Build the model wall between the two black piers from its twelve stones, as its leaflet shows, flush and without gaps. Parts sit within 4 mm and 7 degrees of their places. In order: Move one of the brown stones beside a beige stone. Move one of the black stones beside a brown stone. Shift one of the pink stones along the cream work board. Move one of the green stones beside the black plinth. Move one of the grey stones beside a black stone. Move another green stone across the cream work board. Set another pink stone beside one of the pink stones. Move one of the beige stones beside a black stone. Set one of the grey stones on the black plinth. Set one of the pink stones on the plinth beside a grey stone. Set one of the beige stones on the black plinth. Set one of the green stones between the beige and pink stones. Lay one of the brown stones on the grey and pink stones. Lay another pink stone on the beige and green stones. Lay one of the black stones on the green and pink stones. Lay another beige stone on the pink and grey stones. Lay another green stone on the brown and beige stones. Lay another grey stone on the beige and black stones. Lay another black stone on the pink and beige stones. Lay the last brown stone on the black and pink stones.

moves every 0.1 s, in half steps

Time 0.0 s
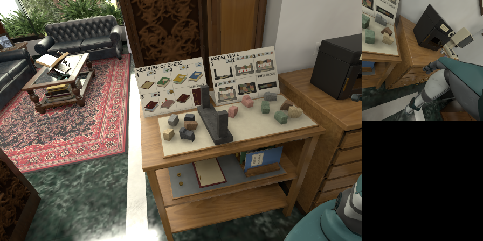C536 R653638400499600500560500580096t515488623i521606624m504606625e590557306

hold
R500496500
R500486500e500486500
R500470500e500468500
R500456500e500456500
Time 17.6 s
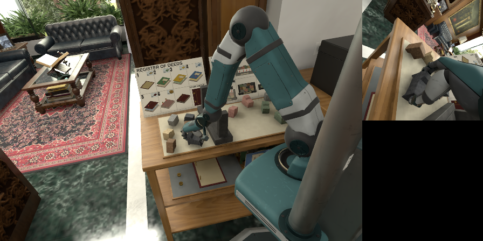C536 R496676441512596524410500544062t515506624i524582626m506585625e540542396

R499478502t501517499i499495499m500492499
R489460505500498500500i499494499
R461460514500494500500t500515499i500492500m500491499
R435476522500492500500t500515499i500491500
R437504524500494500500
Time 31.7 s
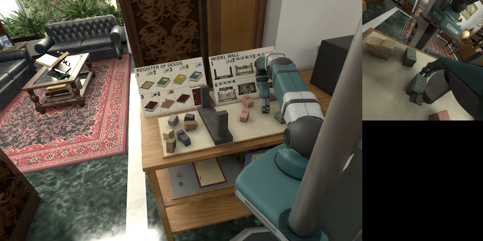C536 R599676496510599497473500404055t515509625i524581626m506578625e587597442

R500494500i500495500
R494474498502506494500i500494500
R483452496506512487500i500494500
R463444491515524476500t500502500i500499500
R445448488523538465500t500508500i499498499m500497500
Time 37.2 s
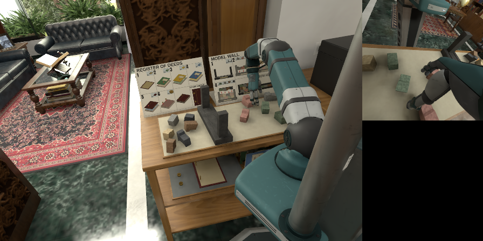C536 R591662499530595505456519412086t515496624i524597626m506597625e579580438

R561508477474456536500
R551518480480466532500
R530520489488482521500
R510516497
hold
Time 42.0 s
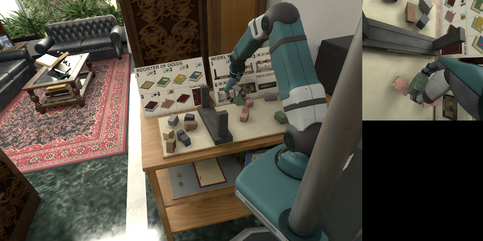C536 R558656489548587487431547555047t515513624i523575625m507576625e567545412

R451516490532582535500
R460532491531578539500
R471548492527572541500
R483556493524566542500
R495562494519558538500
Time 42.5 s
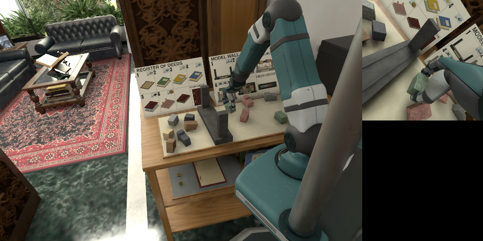C536 R548665487507599492475510596047t515513624i523575625m507576625e566542409

R501562496516546533500
R502554497509528521500
R501542498
R503524500502502501500t500515498i500492499m499493499
hold
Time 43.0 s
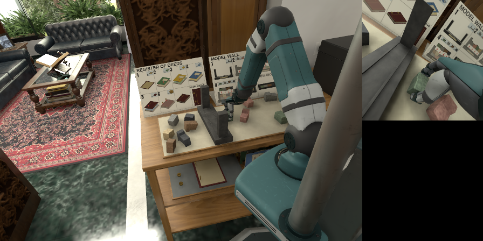C536 R547677487489599500496500600047t515513624i524575626m507576625e565548416

hold
R500500500
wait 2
Rt500512499i499494499m500495499
Rt500504500i500498500m500498500
R500496500t500499500i500501500m500501500
R503488500t500497500i500503500m500503500
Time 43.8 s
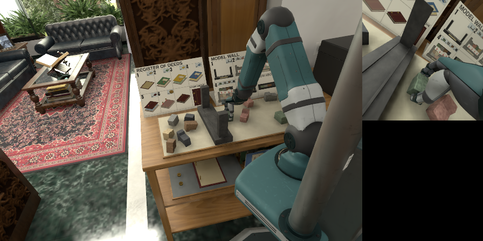C536 R547677487489599500496500600049t515512624i524575626m506577626e565548416

R512464496500502500500t500495500i500505500m500505500
R529440494503504500500t500491500i500513500m500511500
R567440489512508496500t500494500
R603456483526512494500t500499500i500506500m500505500
R620474483546514491500t500502500
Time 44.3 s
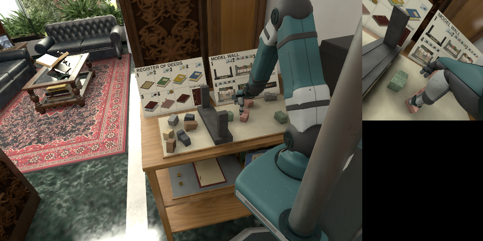C536 R560666485491599510501490600069t515504624i524589626m506588626e572540407

R620484487564514486500i500499500
R618490503571512479500
R617492525566514473500
R609492558531512473500
R597490584493508475500
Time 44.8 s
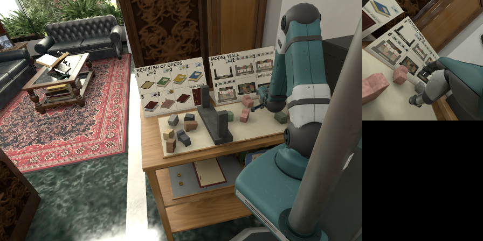C536 R592661494513583554504445583067t515506624i524588626m506588626e583548416

R581486597460502484500
R568486598440500492500
R566488604435496495500
R570492609438494498500
R565508598453494496500
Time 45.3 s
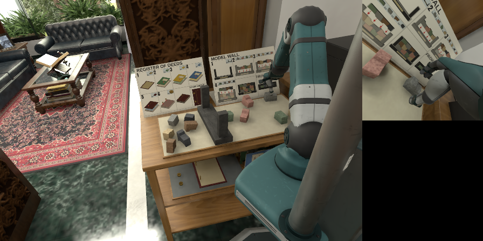C536 R610660519519598508500492600067t515506624i524588626m506588626e589551418

R552532579473496496500
R532540548490496497500
R515530520
R502514504
hold
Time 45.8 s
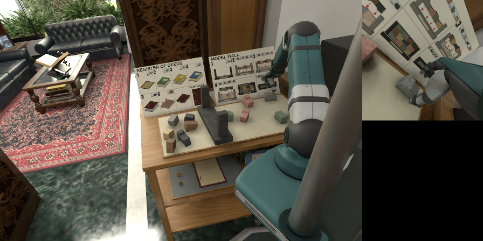C536 R616666527520598500497500600067t515506624i524588626m506588626e593563428

hold
R500500500500500500500
hold
Ri500501500m500499500
R500516500t500504500i500497500m500495500
R498538499
R500552500t500504500m500495500
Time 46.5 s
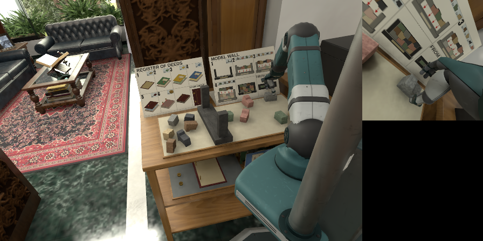C536 R616668527520598500497500600063t515508624i524586626m506585626e593565429

R500550500t500504500i500497500m500494500
R500534500t500504500i500497500m500494500
Rt500504500i500496500m500494500
Rt500504500i500496500m500494500
Rt500504500i500496500m500494500
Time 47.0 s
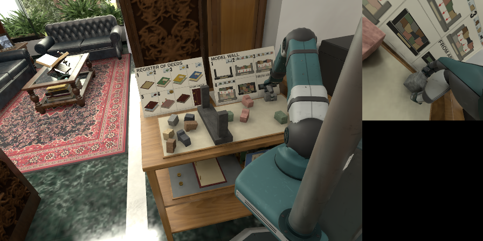C536 R616677527520598500497500600049t515514624i524581626m506575626e593569431

R500500500t500504500i500495500m500494500
Rt500504500i500494500m500494500
Rt500504500i500494500m500494500
Rt500504500i500493499m500499499
Rt500505500i500493500m500500499
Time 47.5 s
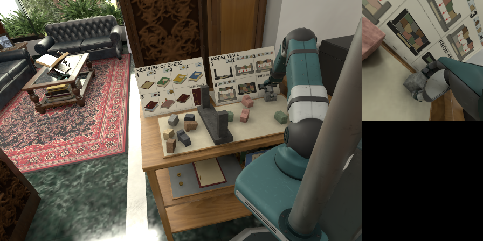C536 R616677527520598501497500600036t515519625i524572626m506568626e593569431

Rt500499500i500494500
Rt500499500i500495500
Rt500504499i500498499m500498499
Rt501510498i499498499m500496499
Rt501514498i499496499m500495499
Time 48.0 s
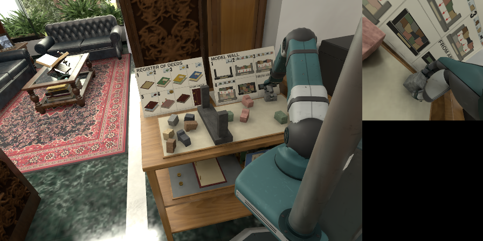C536 R616677527520598500497500600033t515520624i524568625m506568625e593569431

hold
R495482497
R485458490i499494498m500495498
R463440473500496500500m500494498
R432436451500490500500
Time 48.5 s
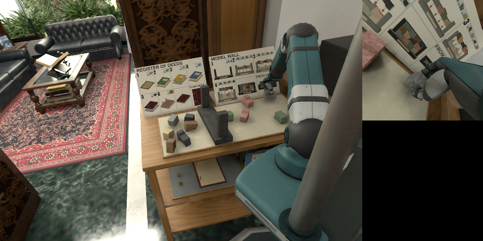C536 R612670524520598501496500600031t515521625i524568625m506568625e591563428

R410444436500486500500
R399454431500484500500
R398460430499484502500
R396462429497482500500
R395464427497482500500
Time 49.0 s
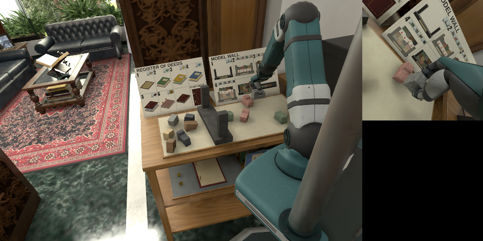C536 R588659507520598504482499598031t515521625i524568625m506568625e581545414

R393464426499480502500
R395464427499480502500
R393466426497478500500
R392470428497476500500
R390474427500474500500
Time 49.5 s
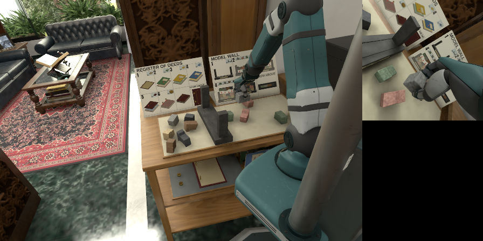C536 R561650488519598507464500593031t515521625i524568625m506568625e572535398

R388480426500474500500
R388486423499472502500
R388492423497472500500
R388496423497470500500
R386498422499470502500
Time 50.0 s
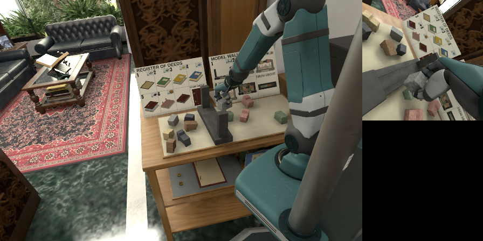C536 R535647469517598512442500582031t515521625i524568625m506568625e566530386

R385500423499468502500
R387510424499468502500
R393528426499470502500
R409558435499474502500t500511498i500495499
R430590450499480502500
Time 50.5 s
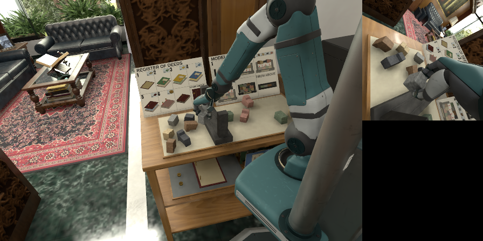C536 R509653452513598516423500564031t515521625i524568625m507568625e558531384

R455604470499488502500
R477600484
R490580493
R496556495
R497532498
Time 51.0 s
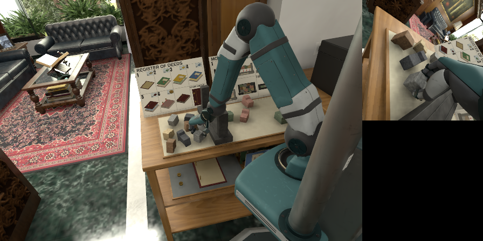C536 R503675448512598516420500560031t515521625i524568625m507568625e544542398

R498514499
hold
hold
Rt500508498i499497499m500496498
Rt500502500i500499500m500499500
R500496500t500499500i500501500m500501500
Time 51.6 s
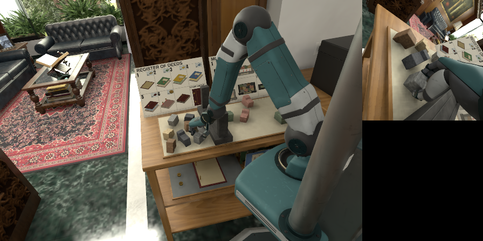C536 R503677448512598516420500560033t515521625i524569625m507568625e543543400

R500488500t500497500i500503500m500503500
R500462500497502500500t500495500i500506500m500506500
R502430501493508500500t500483499i500518500m500519500
R508400503482522504500t500474500i500527500m500528500
R517386504471540506500t500479500i499520500m500524500
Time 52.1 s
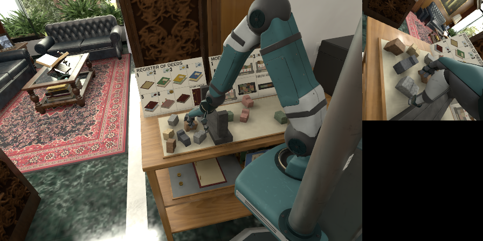C536 R504661448511599506427504568079t515498625i524593626m507593626e550536391

R543396501461556507500i499513499
R573420498458568507500
R595456494458578507500i500503500
R607488490458584504500
R609508489459586503500
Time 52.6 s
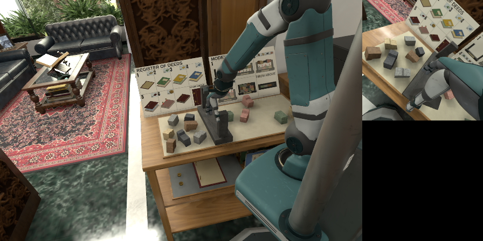C536 R521647445497596471474527593093t515493624i524601625m507601626e564528379

R607516490462588502500
R606518489464588502500
R605518487466590500500
R603518487467590498500
R599518489468590497500
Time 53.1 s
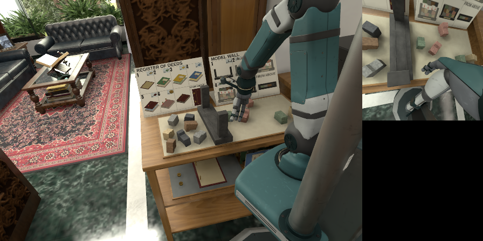C536 R547651440462582458549557567093t515493624i524601626m507601626e570528381

R595518494469590495500
R592518499470590494500
R589518507469590492500
R583518515468590490500
R579516527466588488500
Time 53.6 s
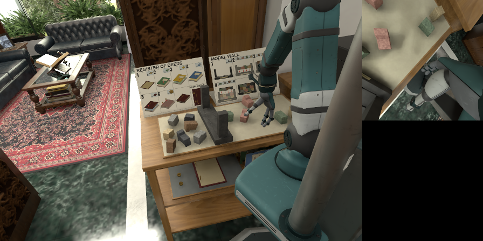C536 R568654442441576475578562503093t515493624i524601626m507601626e576531390

R575516536464588484500
R575518546464586482500
R575518556462584478500
R581516565459582475500
R585518570458578473500
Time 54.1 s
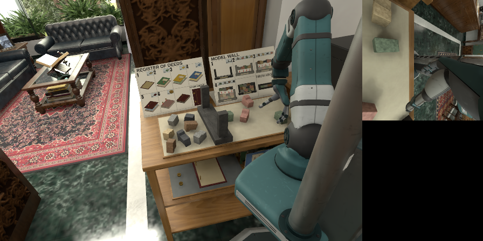C536 R592658457445583496555533424093t515493624i524601626m507601626e587544411

R588520573461572472500
R588524570464562474500
R578532563469550478500
R563540552476536483500
R537534531488520489500
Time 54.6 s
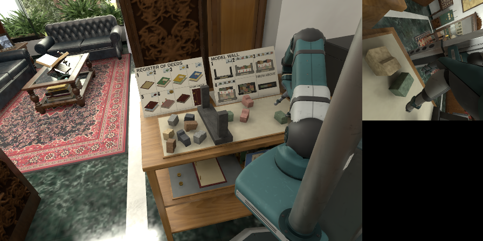C536 R612666473460591493518500402093t515493624i524601626m507601626e599570430

R515522510496508495500
hold
hold
hold
R500522500t500504500i500495500m500496500
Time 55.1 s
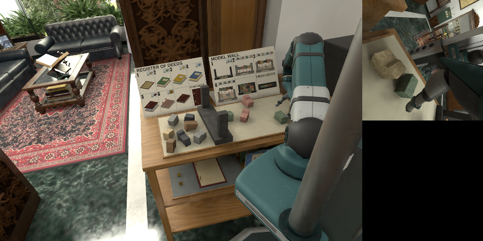C536 R613668473461592494516500401093t515493624i524600626m507601626e601574431

R501542498500498503500
R502548501t500504500m500496500
R502538501t500504500i500496500m500496500
R500522500t500504500i500496500m500496500
Rt500504500i500496500m500496500
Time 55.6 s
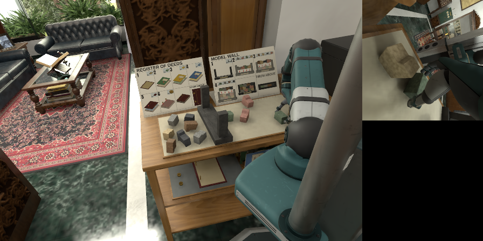C536 R613677473459591493517500401079t515500625i524593626m507594626e602579434

Rt500503500i500496500m500496500
Rt500503500i500496500m500495500
Rt500503500i500496500m500495500
Rt500503500i500496500m500495500
Rt500503500i500496500m500495500
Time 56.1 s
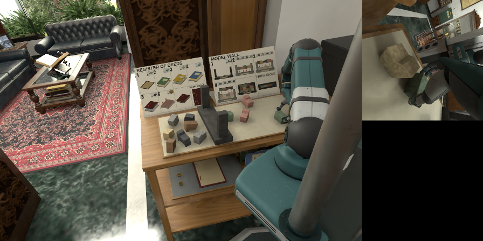C536 R613677473460591493517500401068t515504625i523587626m507587626e602579434

Rt500503500i500496500m500495500
Rt500503500i500496500m500495500
Rt500503500i500496500m500495500
Rt500503500i500495500m500494500
Rt500499500i500495500m500499500
Rt500501500i500499500m500499499
Rt500508500i500498500m500497499
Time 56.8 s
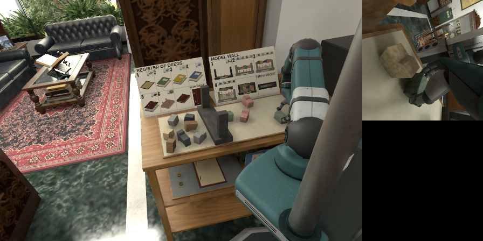C536 R613677473460591493517500401059t515506625i524580626m507580625e602579434

R499496502t501515499i500496499m500494498
R493476503505494503500t501516499i500494499m500493499
R484456508511486508500t500516499i499492499m500491499
R471452516521470515500
R460462525531456522500m499491498
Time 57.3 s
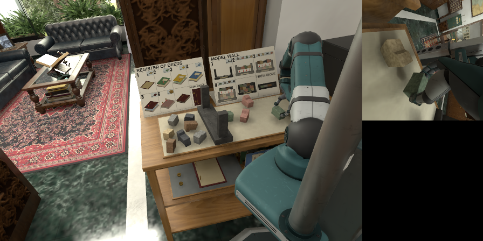C536 R609670476453588496531513406056t516509625i523580625m507579626e599573431

R452474532537442527500
R450480536542432527500
R450484536545426527500
R452486537544422524500
R452486537542418520500
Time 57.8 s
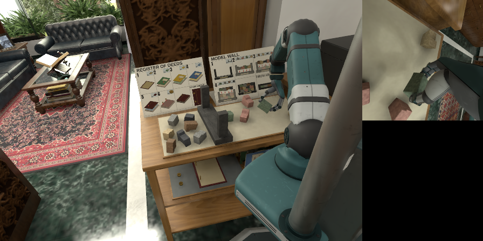C536 R595665485437577491571553453056t516509625i523580625m506579626e591561427

R455488536542416517500
R454488534541414512500
R454490534540414509500
R451490534539414503500
R451490534537414499500
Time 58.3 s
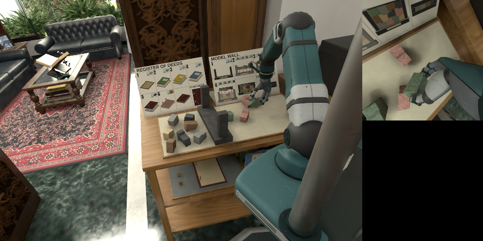C536 R582663493446579471571561534056t515509625i523580625m506579626e584555423

R450490533535412496500
R448490532536412491500
R445490529536414487500
R443490528536414484500
R440494526537416479500
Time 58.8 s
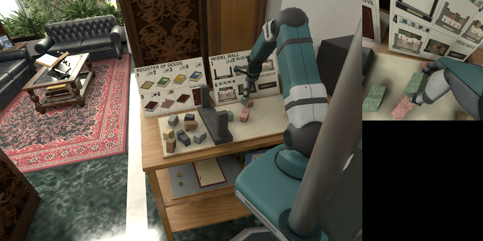C536 R570661501482593468524536590056t515509625i523580625m506579626e577551419

R437496526536416477500
R435502525537418472500
R435510525538420471500
R439522520538426468500
R444536517535434468500
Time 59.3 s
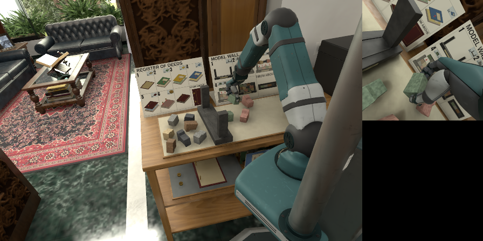C536 R556664509520598502461506592056t515509625i523579625m506579625e569550418

R459550510532444469500
R472560505529454474500t499515498i500493499m500492498
R486556500519474484500
R494542498507490493500
R498522499
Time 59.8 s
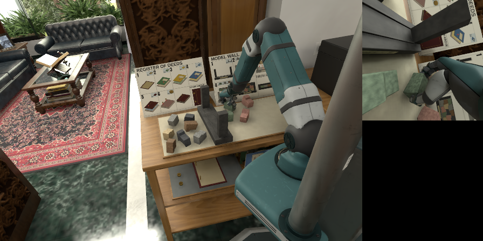C536 R552677511532591525438500579056t515508624i524579625m506579625e565557424

R498508499
R498500499500500500500
hold
R500500500499502502500t500514500i500494500m500493499
R502500501493514510500t500512500i500495500m500494499
R504500505486528520500t500510500i500496500m500495499
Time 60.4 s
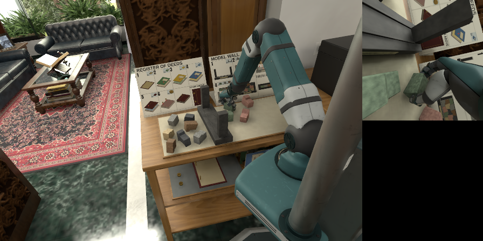C536 R551677511530593523441500581056t515508624i524579626m506579625e565557424

R505502506484536526500t500509500i500497500m500496500
R507502505486536527500t500508500
R506502502487538525500t500507500i500498500
R506502502489538526500t501507500m500496499
R506502502490540527500
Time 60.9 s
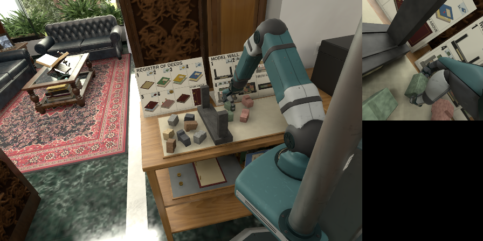C536 R552677511514599505467500594057t514507624i524579626m507580626e566558425

R506504502493540527500t502506500
R507504500496538527500
R507504500499536526500
R506502499498524516500
hold
